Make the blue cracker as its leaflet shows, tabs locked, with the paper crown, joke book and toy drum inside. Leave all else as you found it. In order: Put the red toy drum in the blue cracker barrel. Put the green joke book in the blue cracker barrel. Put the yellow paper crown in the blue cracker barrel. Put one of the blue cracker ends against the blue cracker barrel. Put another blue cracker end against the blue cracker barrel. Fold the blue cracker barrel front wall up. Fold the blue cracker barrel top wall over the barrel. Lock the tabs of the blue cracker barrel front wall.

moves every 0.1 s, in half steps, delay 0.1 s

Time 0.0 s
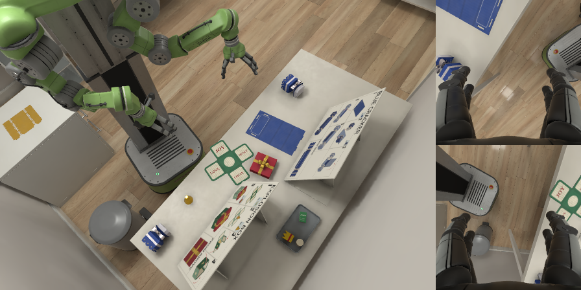C563 R415753401519597512588488455126t518426647i518574647m482574647r482426647e337720422 L502760470517596478402519509126t518574647i518426647m482426647r482574647e419725477

R498500500 L498498500
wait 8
R498496498 Lt500499500i500501500m500501500r500499500
R500488486496506498500 Lt500494500i500506500m500506500r500494500
R500478470491512495500e506508497 Lt500488500i500512500m500512500r500488500
R500464450485518492500 Lt500489500i500511500m500511500r500489500
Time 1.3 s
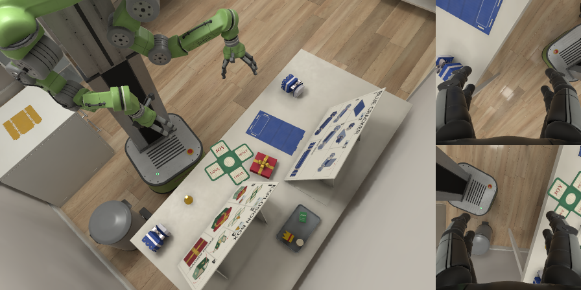C563 R415751399521597510587486452126t518426647i518574647m482574647r482426647e337720422 L502760470517596478402519509123t518570647i518430647m482430647r482570647e419725477

R500454434481524492500 Lt500491500i500511500m500511500r500489500
R502444422477528487500 Lt500494500i500511500m500511500r500489500
R504442418476530485500 Lt500495500i500511500m500511500r500489500
R505440414476530483500 Lt500495500i500511500m500511500r500489500
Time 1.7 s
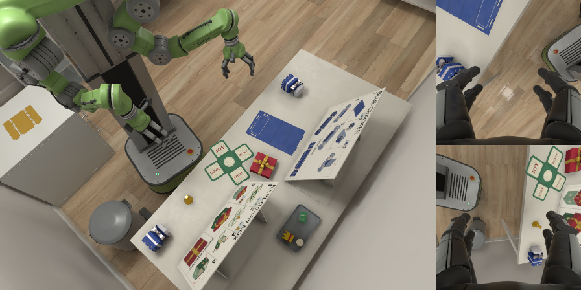C563 R416741383529595491575471441126t518426647i518574647m482574647r482426647e340721421 L502760470517596478402519509096t518557647i518445647m482445647r482555647e419725477

R505438412476530483500 Lt500493500i500511497m500511497r500489497
R505438414478528481500 Lt500492500i500511493m500511493r500489493
R507440414482526482500 Lt500492500i500512487m500512487r500488487
R509440414490522487500e539484465 Lt500491497i500512487m500512487r500488487
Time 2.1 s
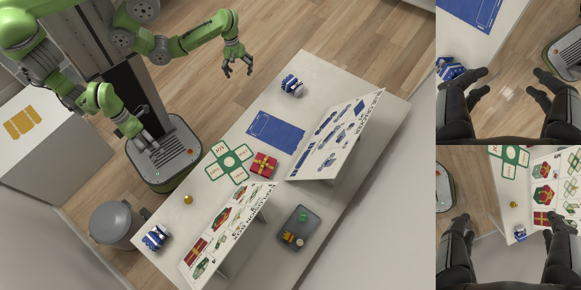C563 R418728364537588469556453432126t518426647i518574647m482574647r482426647e345722417 L502760470517596478402519509073t518549647i518460642m482460642r482540642e419725477

R509438414495518491500e544468453 Lt500491493i500511491m500511491r500489491
R509436412497516494500e550470442 Lt500491490i500503496m500503496r500497496
R511438415497516494500 Lt500489487i500502499m500502499r500498499
R512442419497514492500 Lt500490491i500502500m500502500r500498500
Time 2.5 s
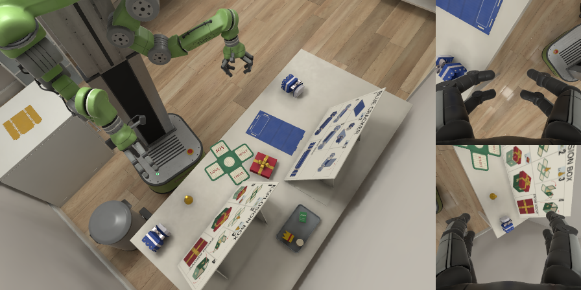C563 R420714344538584462543447427126t518426647i518574647m482574647r482426647e355717407 L502760470517596478402519509050t518536638i518471631m482471631r482529631e419724477

R511444427497512492500 Lt500493496i500501500m500501500r500499500
R507456444497510494500 L498500502t500500504i500509497m500509497r500491497
R505470464499506496500 Lt500506503i500501500m500501500r500499500
R500484482498504498500 Lt500500497
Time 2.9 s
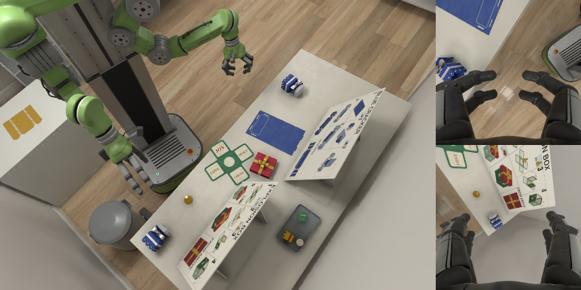C563 R422704330538582457534445424126t518426647i518574647m482574647r482426647e363710396 L502760470517596478402519509038t518530635i518476630m482476630r482524630e419724477

hold
Lt500496497
Lt500497499
hold
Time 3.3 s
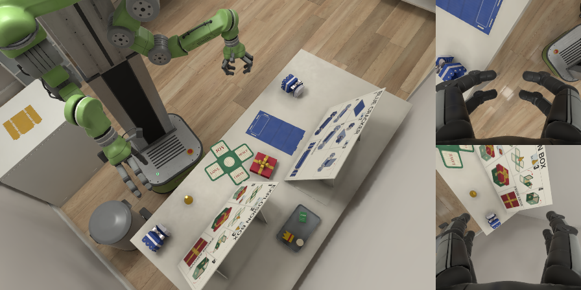C563 R422703328538582457533444424126t518426647i518574647m482574647r482426647e364709394 L502760470517596478402519509039t518528631i518474631m482474631r482526631e419724477

hold
R498498502 L498498502
R498498504
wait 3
L498498500 B502501500
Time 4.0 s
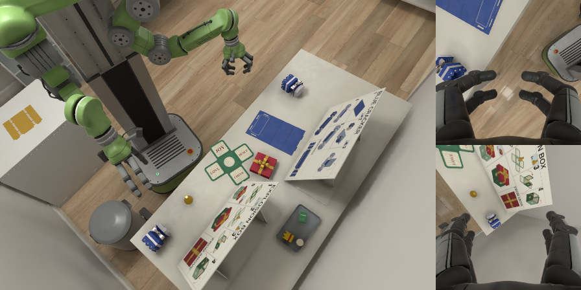C563 R422703329538582456533444424126t518426647i518574647m482574647r482426647e364709394 L502760470517596478402519509037t518527630i518474631m482474631r482526631e419724477

B509505500
B518511500
B527517500
B536522500
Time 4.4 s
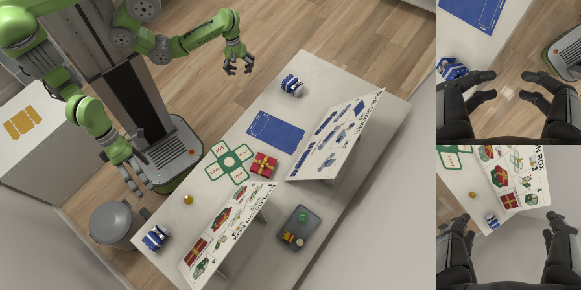C563 R425702327539581456533444424126t518426647i518574647m482574647r482426647e368709392 L505759469517596478402520509037t518527630i518474631m482474631r482526631e423724475

B543526500
B549530501
B553533501
B555534500
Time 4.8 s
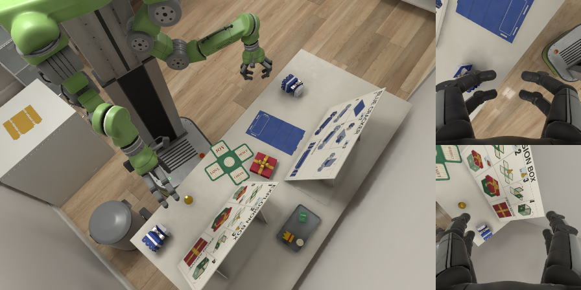C563 R446703319538582457533444424126t518426647i518574647m482574647r482426647e387709384 L525760460517596478402519509037t518527630i518474631m482474631r482526631e442724467

B556534500
B555534500
B553533500
B549530500
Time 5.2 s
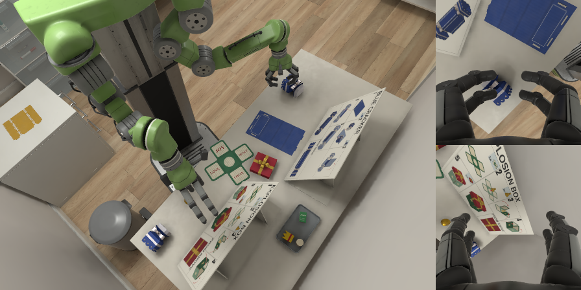C563 R472703307538582457533444424126t518426647i518574647m482574647r482426647e413709373 L551760449517596479402519509037t518527630i518474631m482474631r482526631e468724456

B544526501
B537522501
B529517500
R492496503500500498500 B519512500
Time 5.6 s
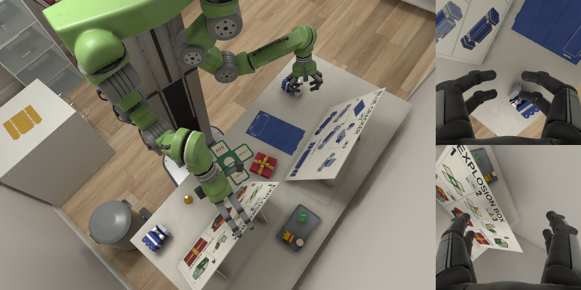C563 R494703298538582457534444424126t518426647i518574647m482574647r482426647e434709364 L572760440516596479402519509037t518527630i518474631m482474631r482526631e488724447

R492496503 B509506500
hold
hold
hold
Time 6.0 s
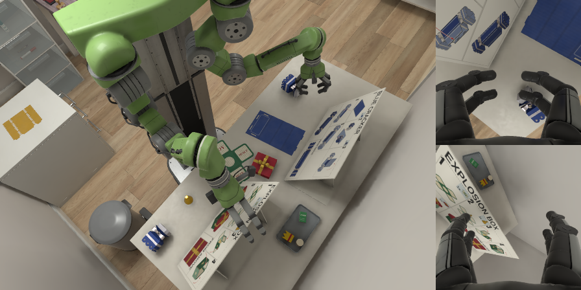C563 R499703296538582457533444424126t518426647i518574647m482574647r482426647e439709362 L578760438517596478402519509037t518527630i518474631m482474631r482526631e494724444

hold
hold
hold
hold
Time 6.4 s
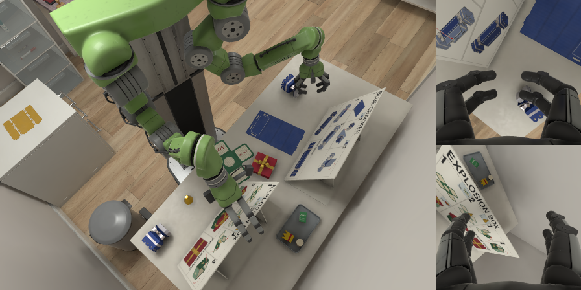C563 R498703296539582457533444424126t518426647i518574647m482574647r482426647e440709361 L577760438517596478402519509037t518527630i518474631m482474631r482526631e494724445

hold
hold
Le502508500
hold
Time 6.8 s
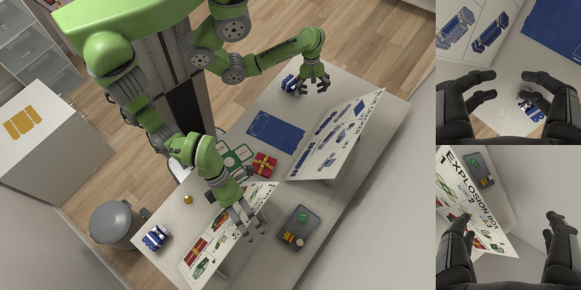C563 R498703296539582457533444424126t518426647i518574647m482574647r482426647e440709361 L577760438517596478402519509037t518527630i518474631m482474631r482526631e494724445

hold
hold
hold
hold
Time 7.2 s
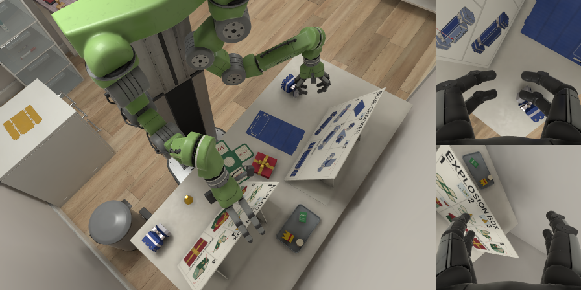C563 R498703296538582457533444424126t518426647i518574647m482574647r482426647e440709361 L577760438517596479402519509037t518527630i518474631m482474631r482526631e495725445

hold
hold
hold
L510484487498500498500
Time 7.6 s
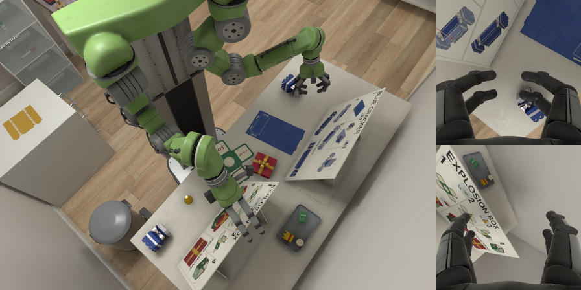C563 R498703296539582457533444424126t518426647i518574647m482574647r482426647e440709361 L577760438517596478402519509037t518527630i518474631m482474631r482526631e494725445

L521464474497498496500
L533446462493498491500
L543432451491498489500
L549422444489498489500
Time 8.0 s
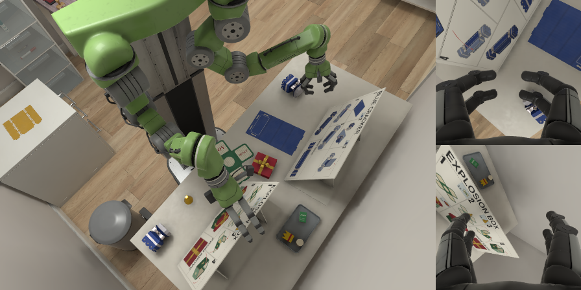C563 R498703296539582457533444424126t518426647i518574647m482574647r482426647e440709361 L583751431521595476403524507037t518527630i518474631m482474631r482526631e498723445

L550420440490498487500
L548420438490498487500e552484490
L545422433488498486500e556492487
L536424426488498486500e546492484
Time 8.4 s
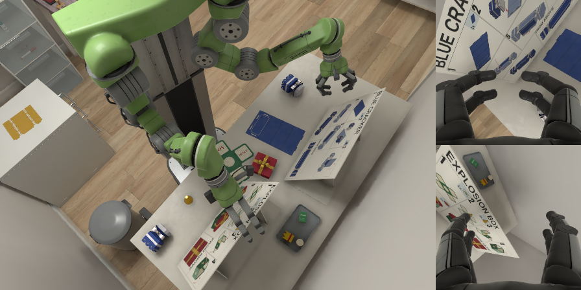C563 R498703296539582457533444424126t518426647i518574647m482574647r482426647e440709361 L595734417530590469406533503037t518527630i518474631m482474631r482526631e509718444

L522432418490498487500
Re500498500 L506442406493500493500e532486472
L491454398496500501500e533480464
L475466396497502508500e527480461
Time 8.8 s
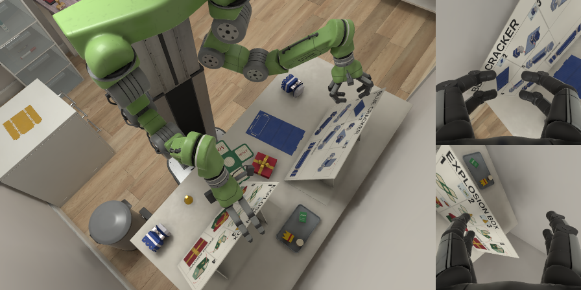C563 R498703296538582457533444424126t518426647i518574647m482574647r482426647e440709361 L599721398536586464408538501037t518527630i518474631m482474631r482526631e518715439

L463478396499502508500e517484458
L457486398499502508500e511490457
L453490397499502508500e510488457
L453496397499502510500
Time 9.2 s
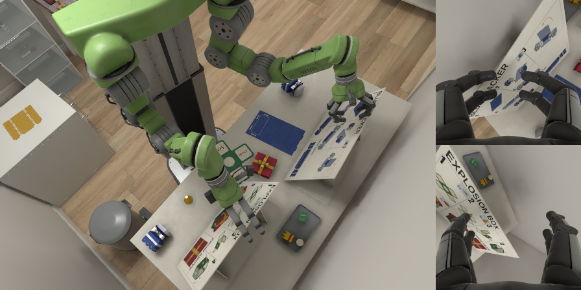C563 R498703296538582457533444424126t518426647i518574647m482574647r482426647e440709361 L591717375530588464405532501037t518527630i518474631m482474631r482526631e522711430

L453498395499502508500
L453500395498500502500
L455502395496498498500
L455506397495496493500
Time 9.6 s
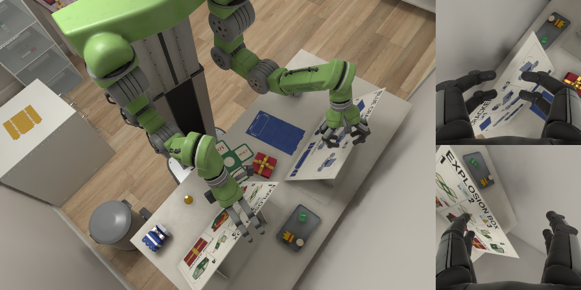C563 R498703296538582457533444424126t518426647i518574647m482574647r482426647e440709361 L581717352526590464404529501037t518527630i518474631m482474631r482526631e522708420

L457508396495494491500
L457510396495494491500
L459512396493496493500
L459520398493496493500
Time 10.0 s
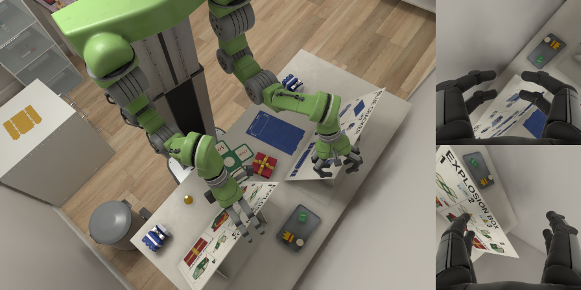C563 R498703296538582457533444424126t518426647i518574647m482574647r482426647e440709361 L572719329532587463406533497037t518527630i518474631m482474631r482526631e520708408

L458528402495494491500
L459542408495494491500
L460554414493496493500
L463570425491504507500
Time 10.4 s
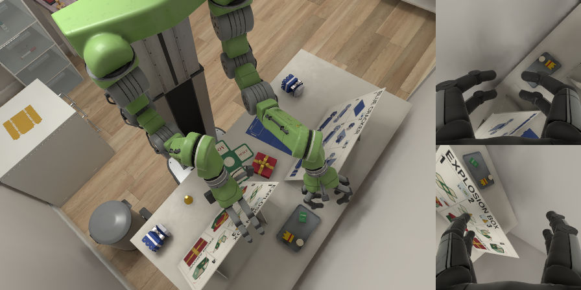C563 R498703296538582457533444424126t518426647i518574647m482574647r482426647e440709362 L563727308538585463408538492037t518527630i518474631m482474631r482526631e515708397

L470582438492510519500
L476594453491512525500
L478602465491512527500
L481606473491512525500
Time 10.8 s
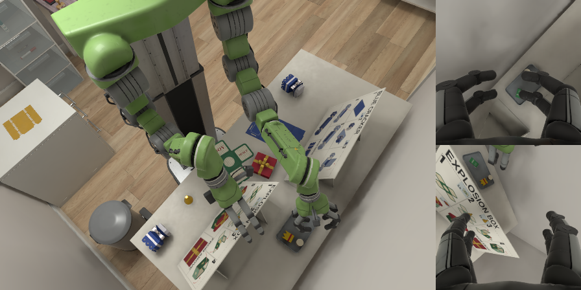C563 R498703296539582457533444424126t518426647i518574647m482574647r482426647e439709362 L556745294523587457403524496037t518527630i518474631m482474631r482526631e515710392

L482608480489510523500
L484604484489510521500
L485596488491510521500
L489572491492508517500
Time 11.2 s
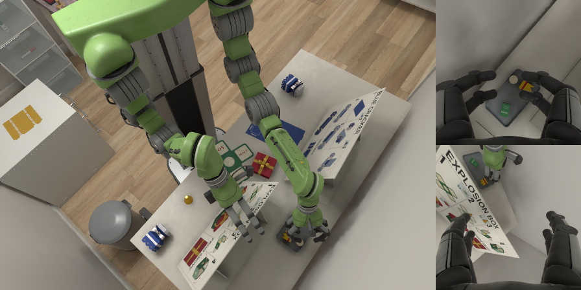C563 R498703296539582457533444424126t518426647i518574647m482574647r482426647e439709362 L551768289505587451400507502037t518527630i518474631m482474631r482526631e518714391

L495550495495504511500
L498526500
hold
hold
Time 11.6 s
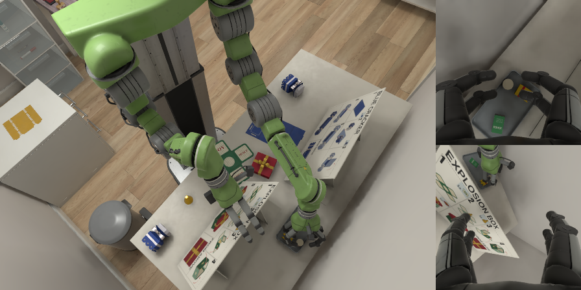C563 R498703296539582457533444424126t518426647i518574647m482574647r482426647e439709362 L549777287498586449400500505037t518527630i518474631m482474631r482526631e520716390

hold
hold
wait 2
L501498504
hold
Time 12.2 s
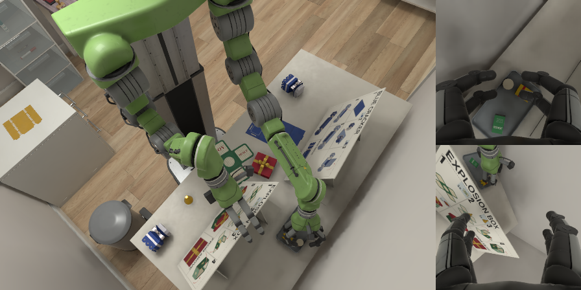C563 R498703296539582457533444424126t518426647i518574647m482574647r482426647e439709362 L549777287498586449400500505037t518527630i518474631m482474631r482526631e520716390

hold
hold
L499516496
L499532490
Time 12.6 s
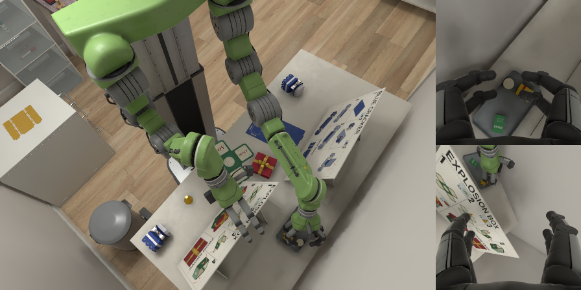C563 R498703296539582457533444424126t518426647i518574647m482574647r482426647e439709362 L550777287498586449400500505037t518527630i518474631m482474631r482526631e520716390

L499542490
L499542490
L499536494
L498524498
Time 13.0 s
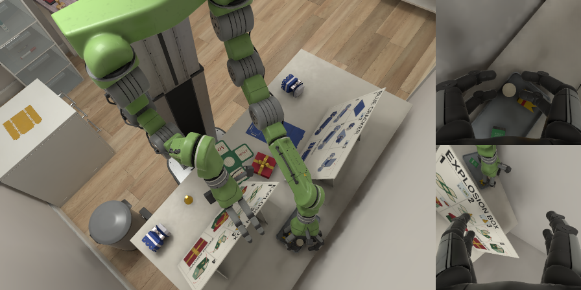C563 R498703296539582457533444424126t518426647i518574647m482574647r482426647e439709362 L550787284498586449400500505037t518527630i518474631m482474631r482526631e521715386

L498512502
hold
hold
hold
hold
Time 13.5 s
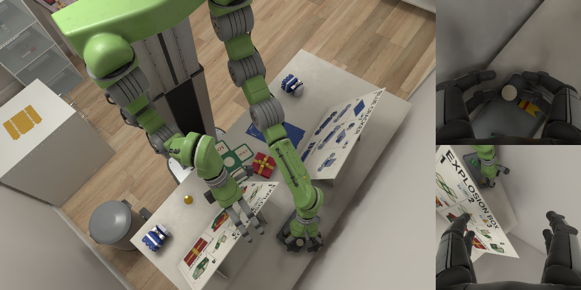C563 R498703296539582457533444424126t518426647i518574647m482574647r482426647e439709362 L549790284498586449400500505037t518527630i518474631m482474631r482526631e522714385

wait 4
Lt500495500i500506500m500506500r500494500
Lt500489500i500510500m500510500r500489500
Lt500499500i500503499m500503499r500497499
Lt500498499i500505497m500505497r500495497
Lt500498498i500506496m500507496r500494496
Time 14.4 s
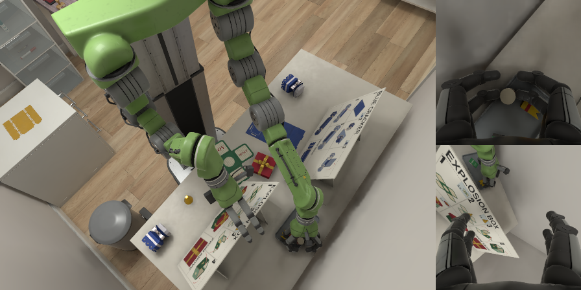C563 R498703296539582457533444424126t518426647i518574647m482574647r482426647e439709362 L550789284498586449400500505024t518520630i518480631m482480631r482519631e522714385

Lt500495498i500507497r500493497
Lt500496499i500506499m500507498r500494498
Lt500496499i500504499m500505499r500495499
Lt500496500i500504500m500504500r500496500
